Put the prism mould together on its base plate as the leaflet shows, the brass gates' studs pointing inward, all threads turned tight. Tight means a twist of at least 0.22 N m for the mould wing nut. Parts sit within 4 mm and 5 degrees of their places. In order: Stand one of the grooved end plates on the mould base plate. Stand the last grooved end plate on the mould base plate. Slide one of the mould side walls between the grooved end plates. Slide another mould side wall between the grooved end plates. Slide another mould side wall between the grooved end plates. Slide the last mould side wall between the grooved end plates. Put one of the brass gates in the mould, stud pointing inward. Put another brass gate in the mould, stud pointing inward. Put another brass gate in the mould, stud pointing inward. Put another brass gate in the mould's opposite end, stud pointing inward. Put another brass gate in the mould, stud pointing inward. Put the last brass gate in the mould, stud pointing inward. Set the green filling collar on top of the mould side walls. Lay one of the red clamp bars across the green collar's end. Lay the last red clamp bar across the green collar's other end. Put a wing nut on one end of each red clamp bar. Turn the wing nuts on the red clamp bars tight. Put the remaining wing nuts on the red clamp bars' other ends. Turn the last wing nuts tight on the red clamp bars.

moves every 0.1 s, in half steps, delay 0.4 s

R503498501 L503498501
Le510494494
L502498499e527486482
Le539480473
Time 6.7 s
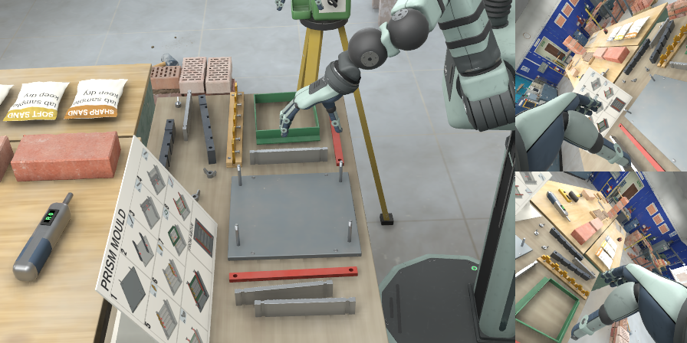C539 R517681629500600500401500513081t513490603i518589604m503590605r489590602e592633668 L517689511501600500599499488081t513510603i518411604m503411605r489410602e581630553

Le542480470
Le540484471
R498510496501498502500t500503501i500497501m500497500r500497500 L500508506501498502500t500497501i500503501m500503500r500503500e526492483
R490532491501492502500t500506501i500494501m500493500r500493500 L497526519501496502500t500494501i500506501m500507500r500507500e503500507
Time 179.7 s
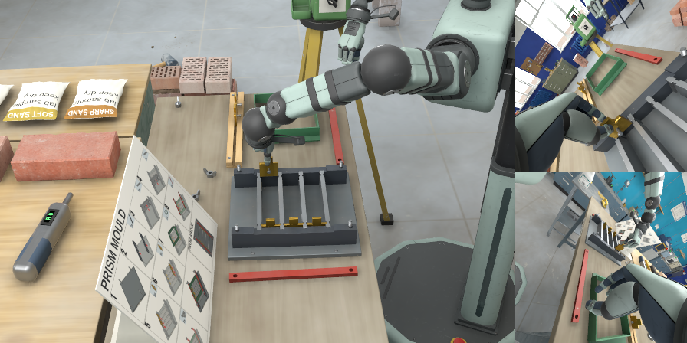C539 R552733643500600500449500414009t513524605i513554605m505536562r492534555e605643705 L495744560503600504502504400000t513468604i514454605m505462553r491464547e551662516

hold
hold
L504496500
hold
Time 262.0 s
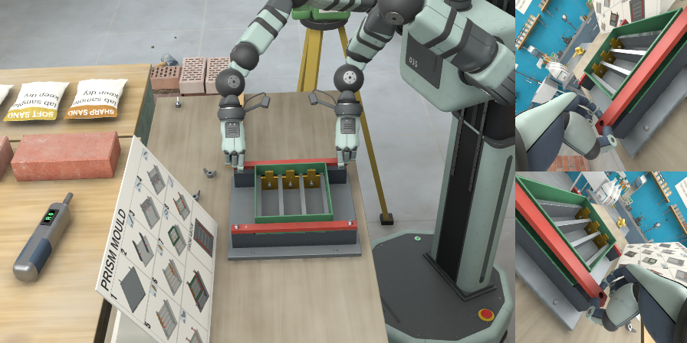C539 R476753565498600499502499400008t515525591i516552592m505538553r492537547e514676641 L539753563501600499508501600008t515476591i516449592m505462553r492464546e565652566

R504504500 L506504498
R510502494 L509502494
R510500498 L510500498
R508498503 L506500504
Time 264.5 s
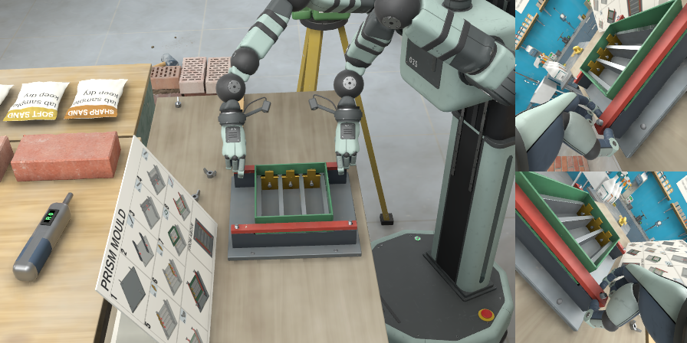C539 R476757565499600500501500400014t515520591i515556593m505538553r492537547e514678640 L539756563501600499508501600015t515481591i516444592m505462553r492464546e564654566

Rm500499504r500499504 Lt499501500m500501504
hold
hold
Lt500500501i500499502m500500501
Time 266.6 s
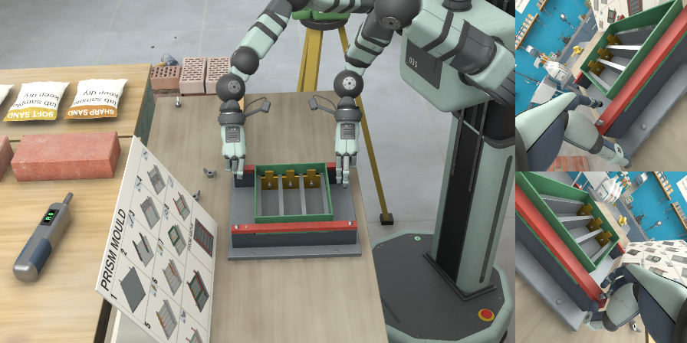C539 R476756565498600500501500400019t514518592i514562594m505536564r492534555e514677641 L539756563501600499508501600081t513511603i520414605m505406604r492467555e564654566

Rm501518499
Rm500507499
R504486500t500503501i500495501m500493500 L505488502t500497501i500504501m500504500
R504470500t500506501i500491501m500488500 L505472502t500493501i500507501m500507500
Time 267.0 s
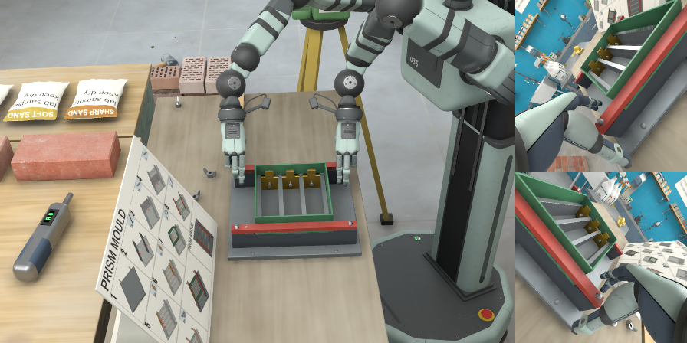C539 R476756566498600500501500400077t514491604i518587605m504574605r492534555e514677641 L539756563501600499508501600081t513511603i520412605m505410605r492467555e564654566

R503456501t500510501i500489500m500487500 L502458499t500490501i500509500m500510500
R503444501t500511501i500489500m500489501 L501448497t499489500i500507499m500511500
R503444501t500511500i500490500m500489501 L502448499t499489500m500511500
R502454499t500511500i500489500m500489500 L504456500t500489500i500505499m500511500
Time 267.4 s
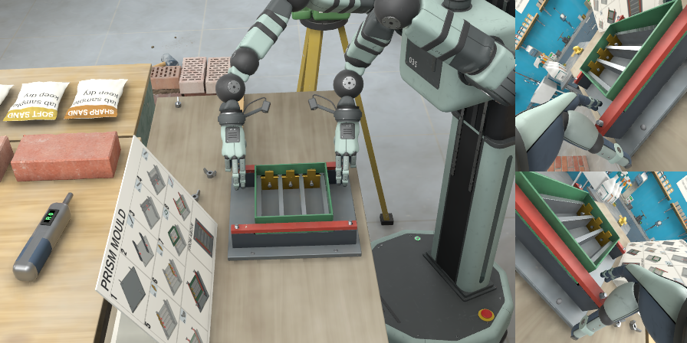C539 R476756565499600500501500400081t513490603i520588605m505589605r492534555e514677641 L539755563501600499508501600081t513510603i520413605m505411605r492467555e564654566

R502470499t500510500i500489500m500489500 L504472500t500489500i500507500m500511500
Rt500510500i500489500m500489500 L502488499t500489500i500509500m500511500
R502496499t500510500i500495500m500495500 Lt500489500i500510500m500511500
Rt500509500i500495500m500496500 Lt500497500i500510500m500505500
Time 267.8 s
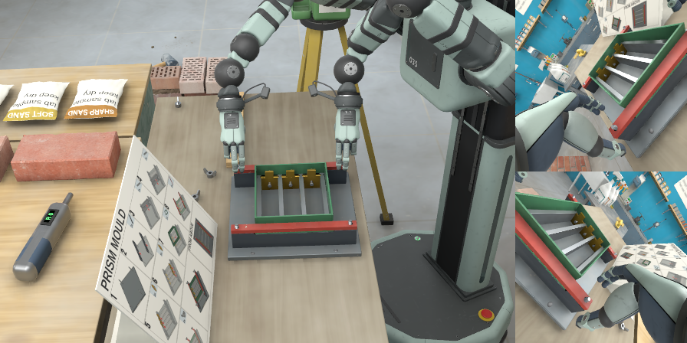C539 R476747565498600500501500400062t513501605i520575605m505575605r492534555e516671642 L538747563501600499508501600063t513499604i519424606m505422605r492467555e570647565

Rt500506499i500496500m500495499r500500499 Lt500497500i500505500m500504500
R504498500t500500499i500498500m500498500r500499500 Lt500501500i500501500m500501500
Rt500501500 Lt501491498i500503499m500505499r500500499
Rr500500501 Lt500498500i500502500m500501500r500500501 B502501497
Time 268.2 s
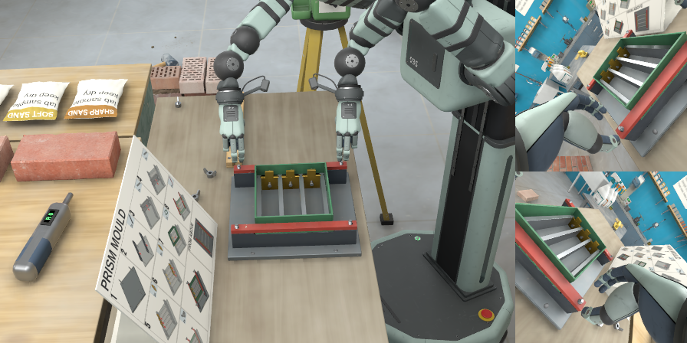C539 R476742565499600500501500400034t513514605i520561605m505560606r492534555e517669642 L539742563501600499508501600036t513484605i519434606m505438605r492467555e572645564

Lt500493499i500504499m500503499r500499500 B506505488
Lt499502500i501500500m500498500r500500501 B513510475
Lt500502500 B520515461
Lm500498501 B526519450
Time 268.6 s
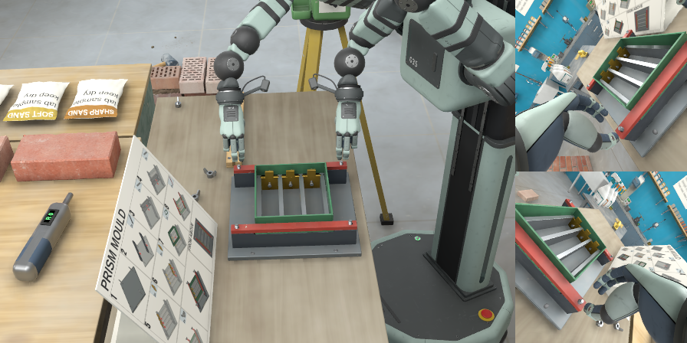C539 R476742565499600500501500400027t513519604i520558605m505558605r492533555e517669642 L539742563501600499508501600028t513481604i519439605m505442605r492467555e572645564

B532523440
B536526432
B539527427
B540528423
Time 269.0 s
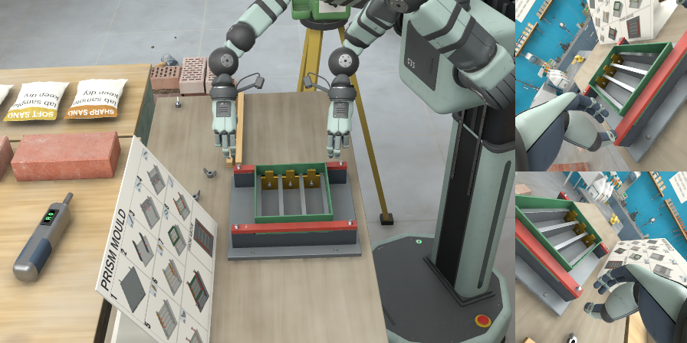C539 R470742570498600500494500400026t513520605i520559605m505558606r492534556e515669643 L532742564501600499515501599025t513479604i520442605m505442605r492466556e565645562

B540528424
B540528425
B537526430
B533523437
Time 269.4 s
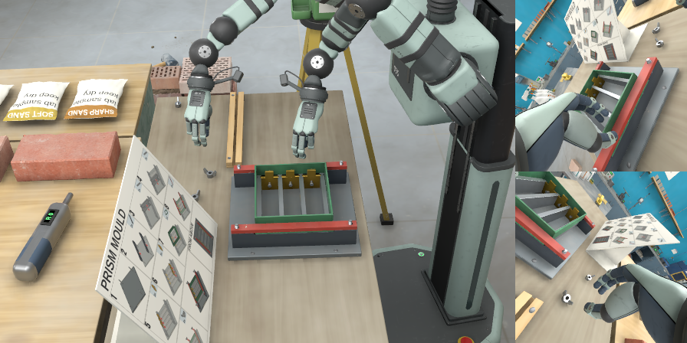C539 R455742582499600500478500403026t513520605i520559605m505558606r492534556e512669648 L515742565501600499531501595027t513480604i520441605m505441605r492467556e545645559

B528520446
B522516458
B515512471
B508507484
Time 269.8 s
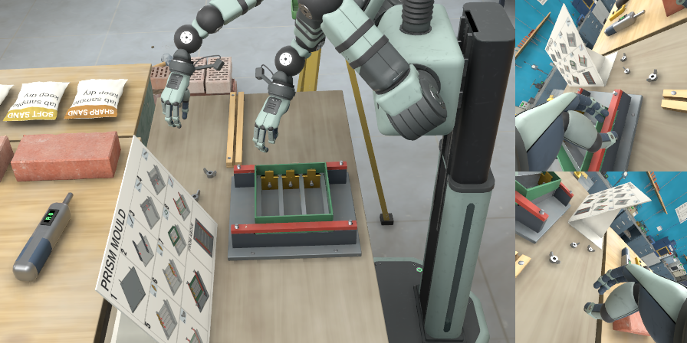C539 R437742605499600500454500411026t513520605i520559605m505558606r492534556e510669654 L492742574501600499554501584027t513480604i520441605m505441605r492467556e522645560

hold
hold
hold
hold
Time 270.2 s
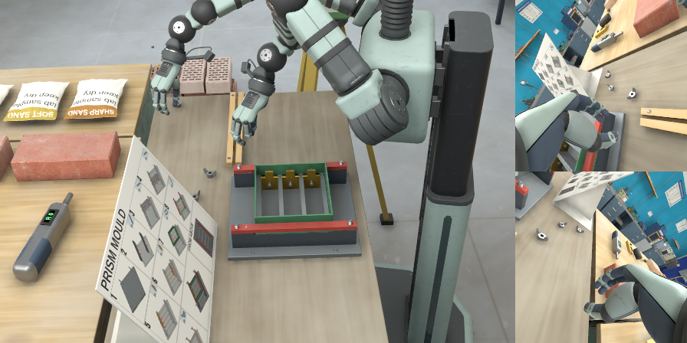C539 R431742619499600501443500418026t513520605i520559605m505558606r492534556e509669658 L481742581501600499564501577027t513480604i520441605m505441605r492467556e509645563

hold
L499500498
hold
hold
